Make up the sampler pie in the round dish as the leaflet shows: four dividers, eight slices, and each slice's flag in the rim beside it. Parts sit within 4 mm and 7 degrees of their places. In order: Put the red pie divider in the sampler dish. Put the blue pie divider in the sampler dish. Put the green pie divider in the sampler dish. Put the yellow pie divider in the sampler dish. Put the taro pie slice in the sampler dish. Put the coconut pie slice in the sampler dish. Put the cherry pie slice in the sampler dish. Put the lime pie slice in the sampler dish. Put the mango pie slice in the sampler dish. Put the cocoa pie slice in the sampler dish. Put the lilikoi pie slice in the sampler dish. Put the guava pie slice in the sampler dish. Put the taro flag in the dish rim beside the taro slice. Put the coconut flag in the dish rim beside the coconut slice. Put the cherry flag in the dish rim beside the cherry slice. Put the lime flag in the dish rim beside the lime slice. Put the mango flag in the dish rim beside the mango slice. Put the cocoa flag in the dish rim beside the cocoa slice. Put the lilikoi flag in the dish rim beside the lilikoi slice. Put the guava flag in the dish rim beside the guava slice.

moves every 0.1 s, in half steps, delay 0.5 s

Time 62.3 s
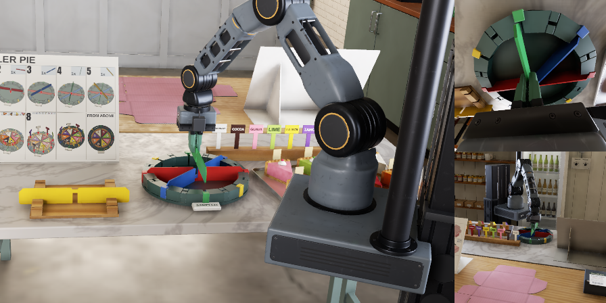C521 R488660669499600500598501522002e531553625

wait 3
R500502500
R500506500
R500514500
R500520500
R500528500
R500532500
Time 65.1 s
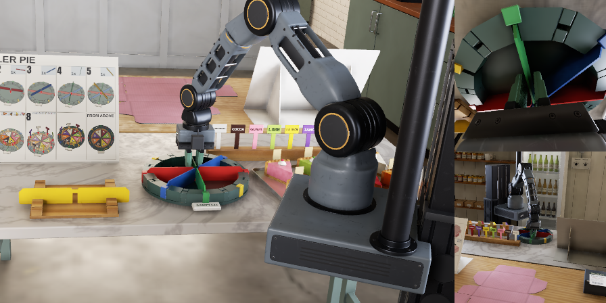C521 R488672669500600500598500522016e527559629

R450490452500538500514
R427500432498556499500
R412500420500570500500
R403500411500576500500
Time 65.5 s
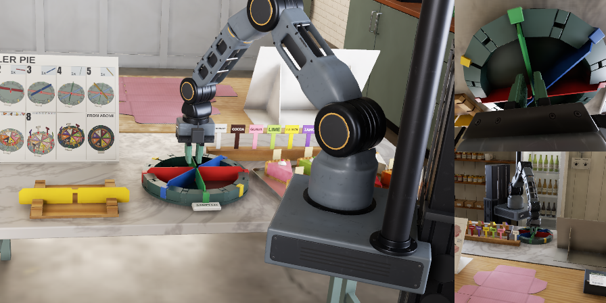C521 R488666669499600500598500521016e529556627

R401500407500578500500
R402500409500578500500
R403500411499578502500
R403500411499578502500
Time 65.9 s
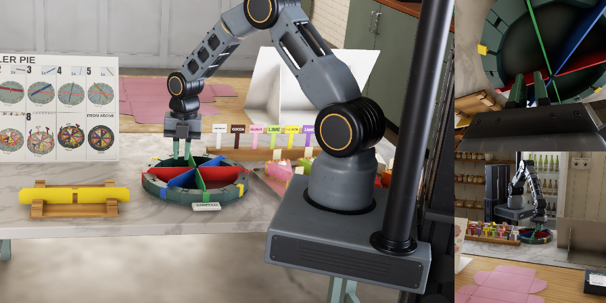C521 R480662662500600500600500501016e525554621

R404500412499576502500
R413500421499568502500
R427500432500558500500
R452500456500538500500
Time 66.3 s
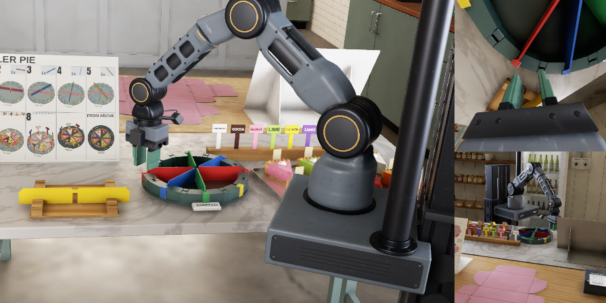C521 R457662640501600500581500441030e515559611

R475500476501520503500
R493500493501508503500
R498500499
hold
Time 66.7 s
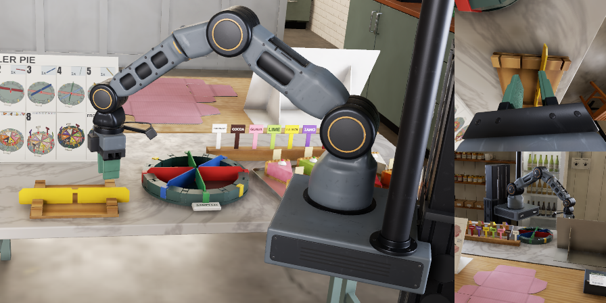C521 R437662622500600500539500408030e505567603

hold
hold
R508508503
R514518504
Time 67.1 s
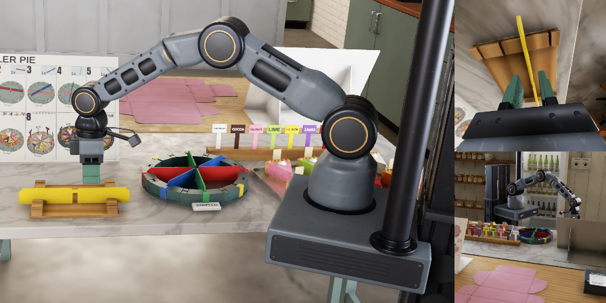C521 R430662615500600500520500402030e502571599

R511534502
R504546501500500500484
R500540500
R500524500500500500470
hold
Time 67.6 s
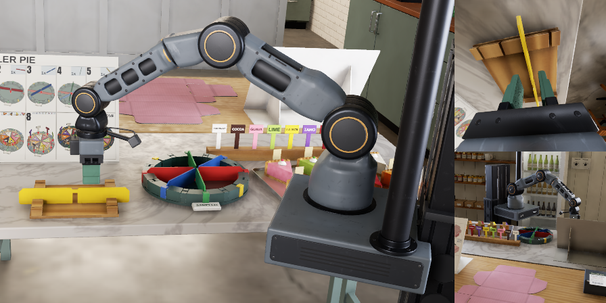C521 R430662616500600500520500402030e502571600

R500504500
hold
hold
hold
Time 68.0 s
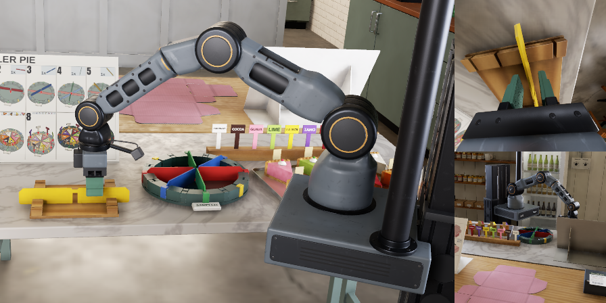C521 R432670616500600500520500402030e501575600

hold
hold
hold
hold
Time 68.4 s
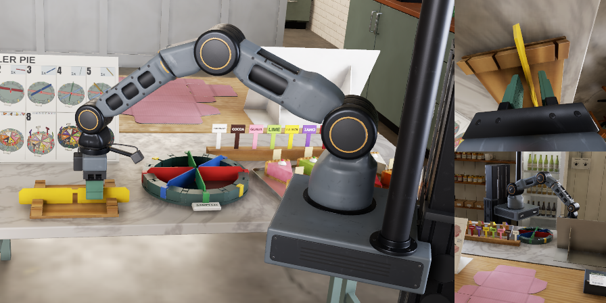C521 R432672616500600500520500402030e500575600

R500496500
R500482500
R500464500
R502444501500498500500
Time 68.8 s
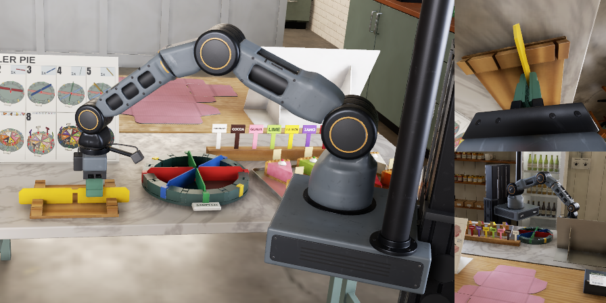C521 R432672616500600500520500402003e500575600

R504432505500494500500
R514448514500480500500
R529474529500462500500
R545494544500438500500
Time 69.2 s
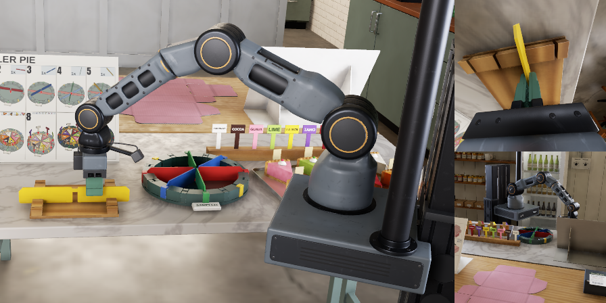C521 R432670616500600500520500402002e501575600

R556498557500420500500
R563500564499412497500
R567500566499408497500
R565500565500408500500
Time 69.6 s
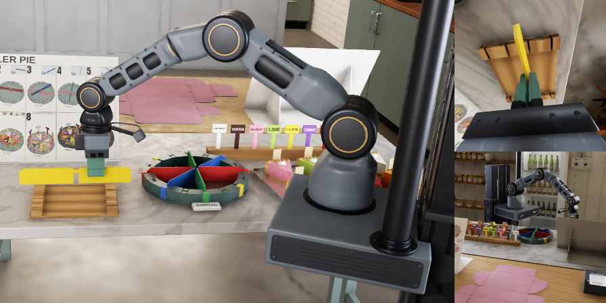C521 R432659617499600500524500403002e505567600

R565498565500408500500
R565500565500408500500
R567500566500408500500
R568500564500408500500
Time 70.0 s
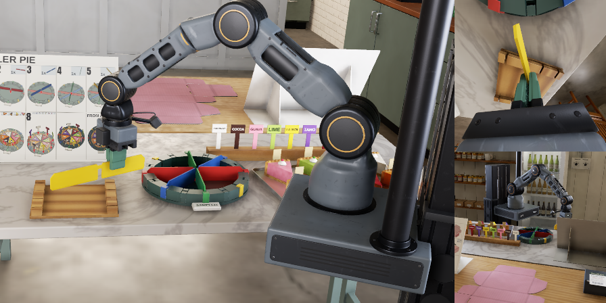C521 R445658628500600500573500432002e511561605

R564500562501408498500
R563500561501410498500
R559500559501416498500
R550502548500432500500
